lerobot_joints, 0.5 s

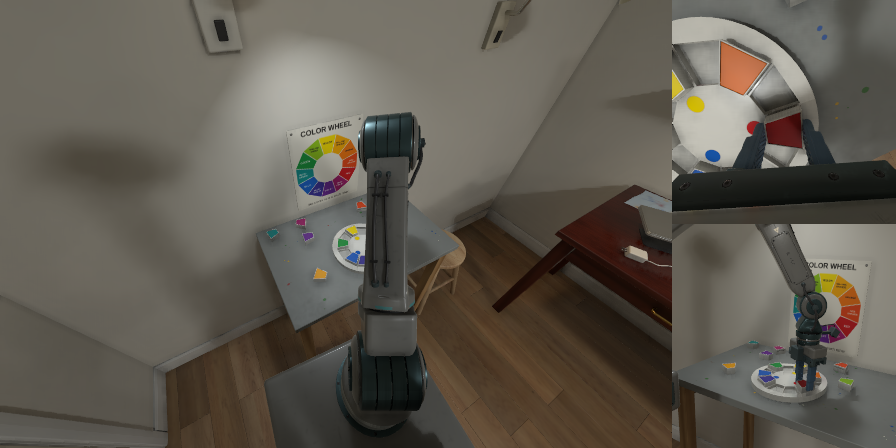R joints 24 43 -15 109 20 31 -27, 457 -282 37, 0 0 -100, -43 -90 0, 40. Torso joints 538. Base. Camera -3 118 750, 63 -28 -72, -40 -92 0
{"j1.pos": 23.8, "j2.pos": 42.8, "j3.pos": -14.8, "j4.pos": 108.8, "j5.pos": 19.9, "j6.pos": 30.8, "j7.pos": -26.6, "grip.pos": 36, "t1.pos": 537.8, "forward.pos": 0.0, "left.pos": 0.0, "turn_left.pos": 0.0}

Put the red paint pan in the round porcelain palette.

{"j1.pos": 23.9, "j2.pos": 43.3, "j3.pos": -15.0, "j4.pos": 108.7, "j5.pos": 21.4, "j6.pos": 30.7, "j7.pos": -28.2, "grip.pos": 54, "t1.pos": 538.3, "forward.pos": -0.1, "left.pos": 0.0, "turn_left.pos": 0.0}
